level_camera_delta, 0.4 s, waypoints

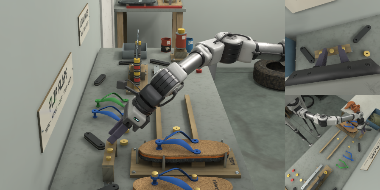R -87 605 1162, -67 74 1, 1 -1 100, 34. Camera 711, 0 38 93, 100 0 0

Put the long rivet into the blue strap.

R492516493500501500500
